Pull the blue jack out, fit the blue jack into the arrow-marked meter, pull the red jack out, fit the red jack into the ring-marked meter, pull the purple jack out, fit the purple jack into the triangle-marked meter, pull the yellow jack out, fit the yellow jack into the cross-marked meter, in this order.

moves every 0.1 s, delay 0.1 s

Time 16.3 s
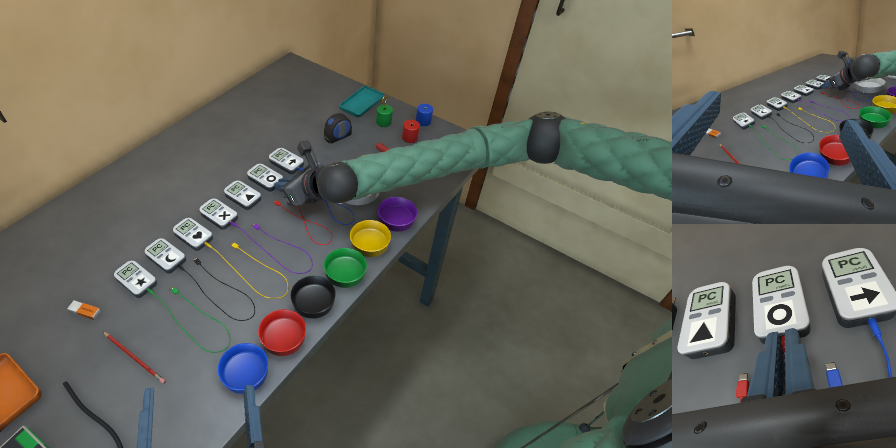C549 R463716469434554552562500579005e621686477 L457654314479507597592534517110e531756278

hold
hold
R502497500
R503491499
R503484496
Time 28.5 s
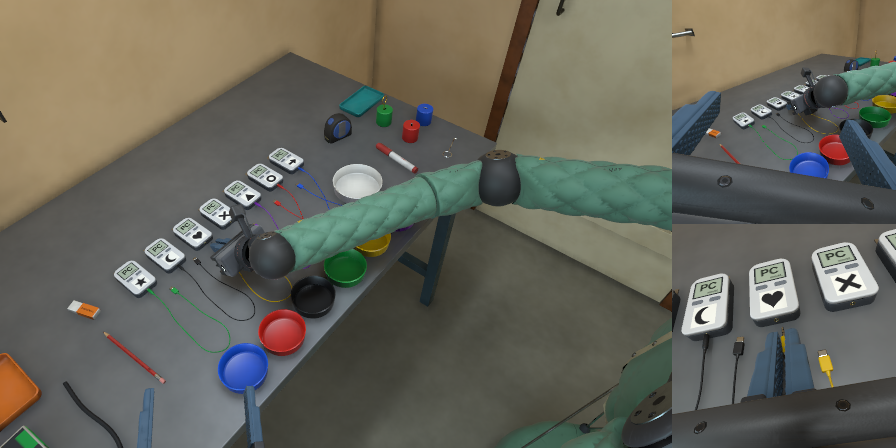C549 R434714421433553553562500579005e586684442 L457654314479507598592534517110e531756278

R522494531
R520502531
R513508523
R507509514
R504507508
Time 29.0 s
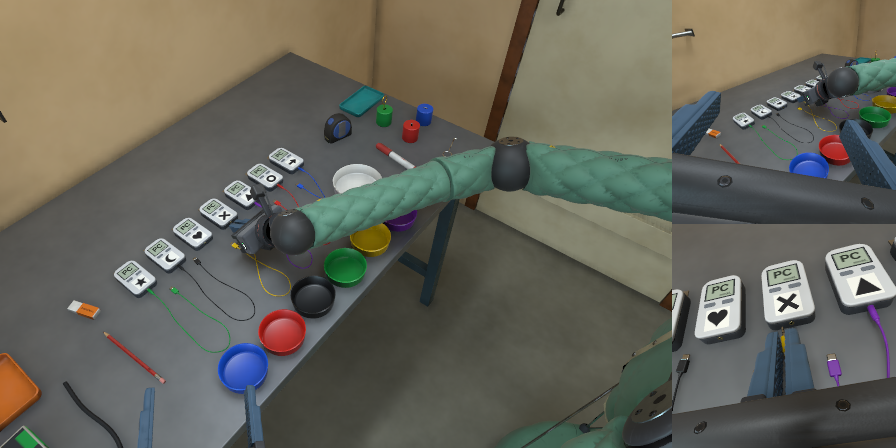C549 R442715435433553553562500579005e596685454 L457654314479507597592534517110e532756277

hold
hold
hold
R500498502
R499498503
R498498503
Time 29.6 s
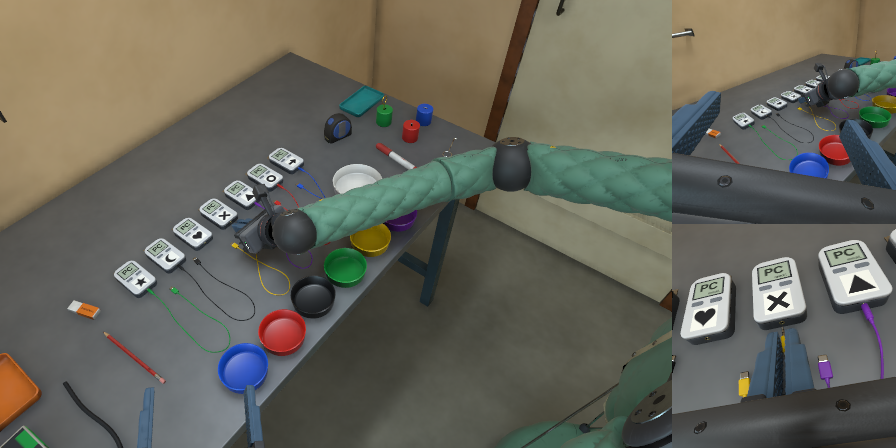C549 R442716436433553553562500579005e596686454 L457654314479507598592534517110e531756277

R497498503
R496498503
R496498505
R495498506
R494498507
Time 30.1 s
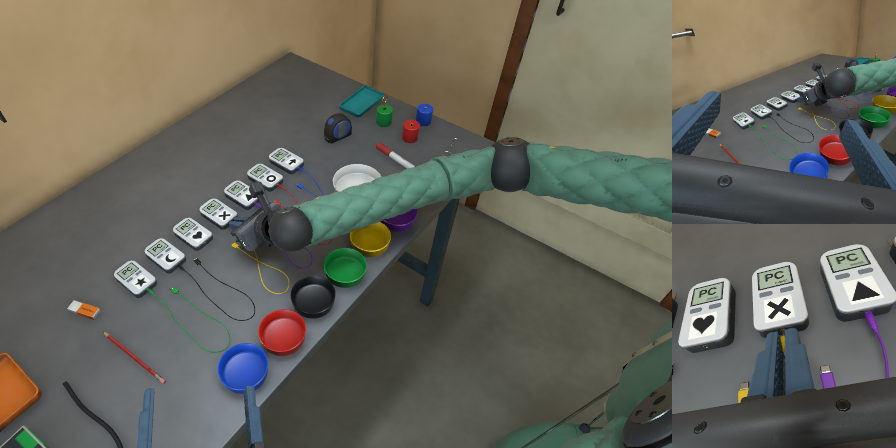C549 R440716438434553552562500579005e595685453 L457654314479507597592534517110e532756277

R495498506
hold
R501498502
R503498500
hold
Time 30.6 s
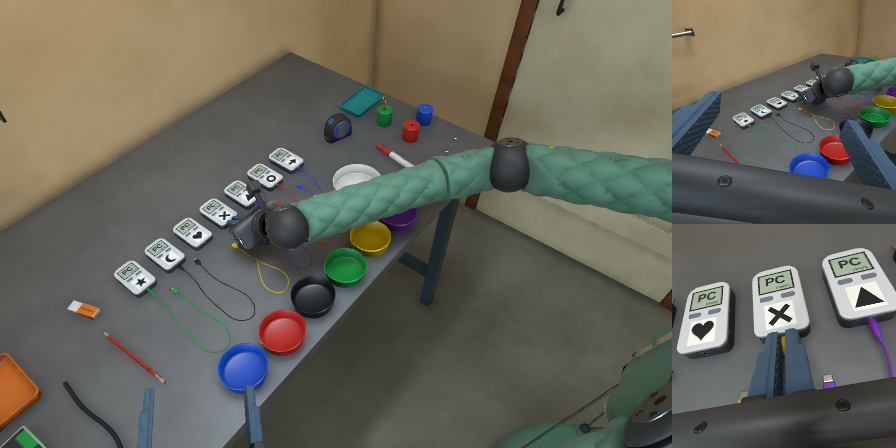C549 R439716438433553552562500579005e595685453 L457654314479507597592534517110e531756277

hold
hold
R503498500500500500540
R503498500500500500540
R503498500500500500540
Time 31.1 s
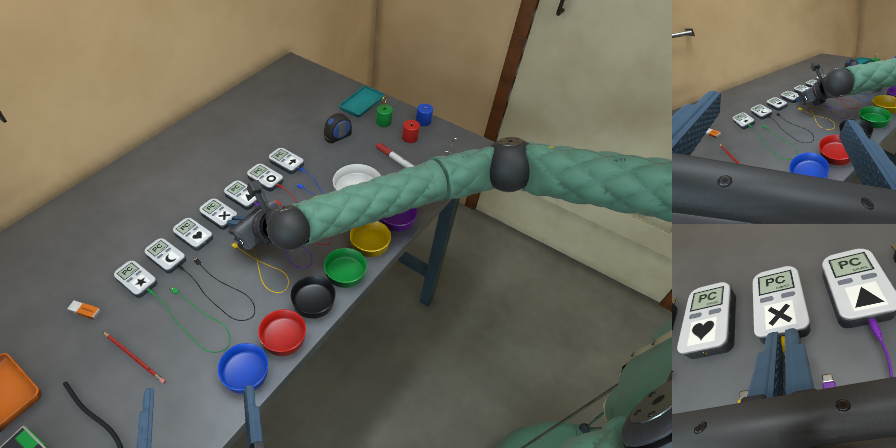C549 R439716439433553552561500579021e595685453 L457654314479507597592534517110e531756277

R502498499500500500529
R501498499
hold
R502494499
R504487498
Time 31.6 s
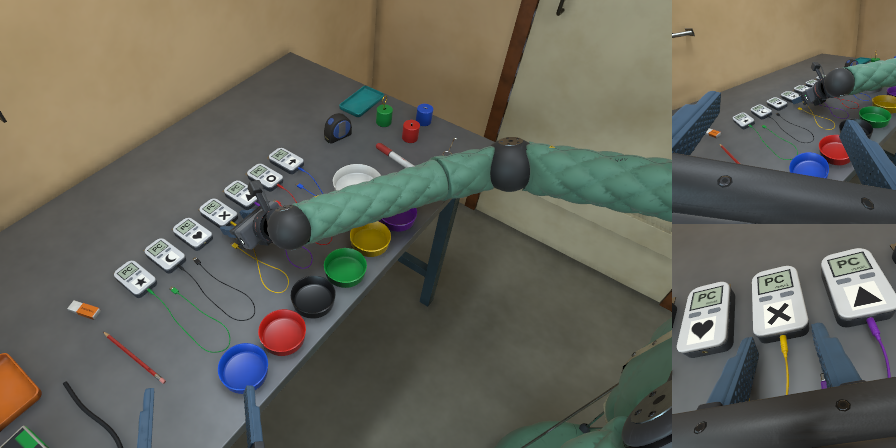C549 R439716438433553552561500579050e595685453 L457654314479507597592534517110e532756277

R507477496
R510471493
R514465489e500486506
R520460485
R523459483
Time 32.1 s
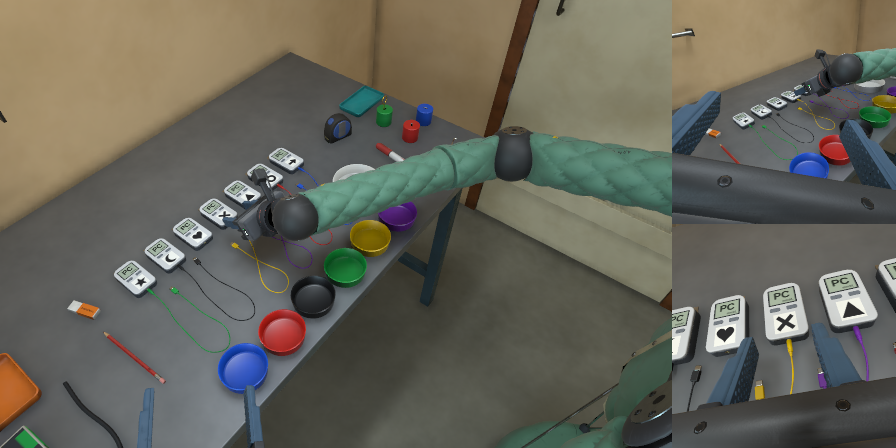C549 R445701434433553552561500579050e597679458 L457654314479507598592534517110e532756277

R524459482
R521465484
R516474489
R509485494
R505492497
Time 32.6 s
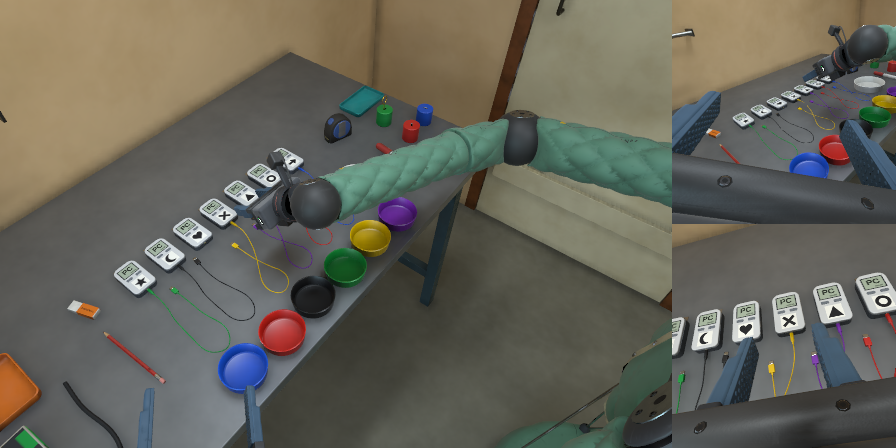C549 R454687427433553552561500579050e599673462 L457654314479507598592534517110e532756277

R502497499
hold
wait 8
R501498499
hold
hold
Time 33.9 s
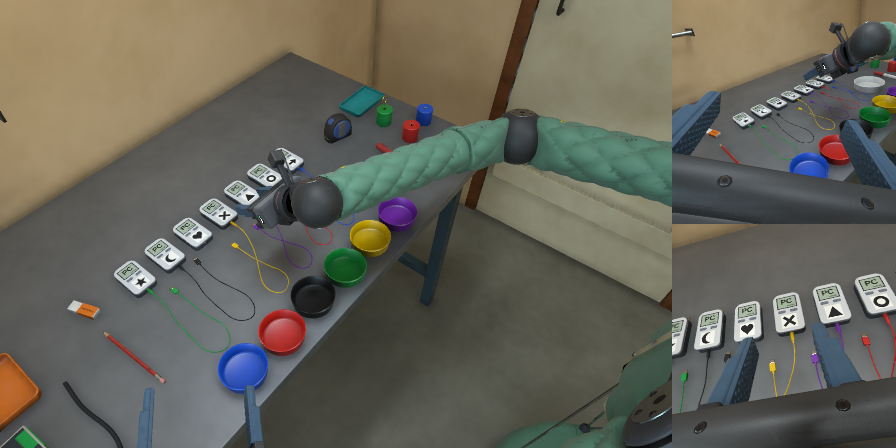C549 R454686427433553552561500579050e598673462 L457654314479507597592534517110e532756277

hold
hold
hold
hold
hold
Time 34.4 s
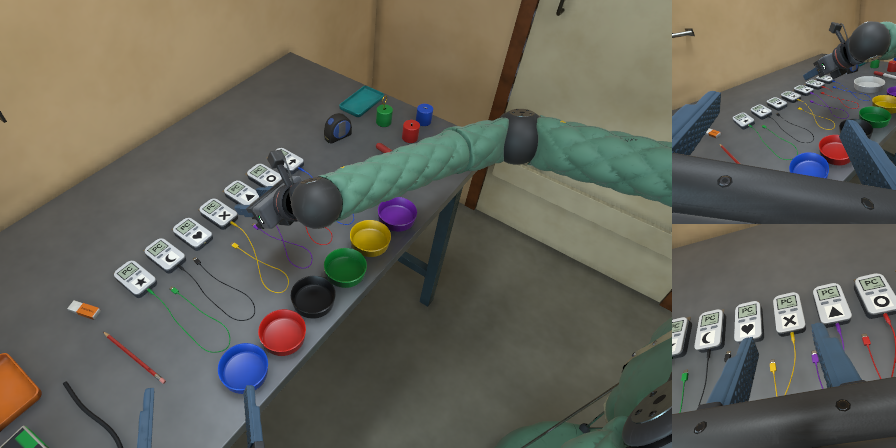C549 R454686427433553552561500579050e598673462 L457654314479507597592534517110e532756277

hold
hold
hold
hold
hold
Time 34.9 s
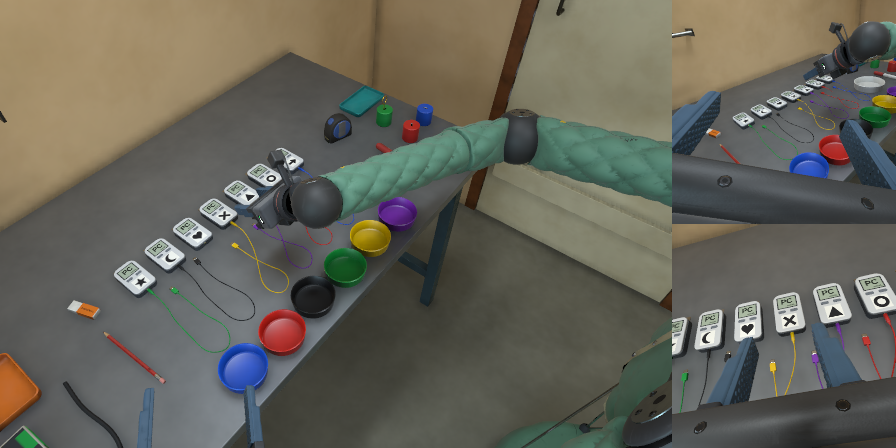C549 R454686427433553552561500579050e598673462 L457654314479507597592534517110e532756277

done
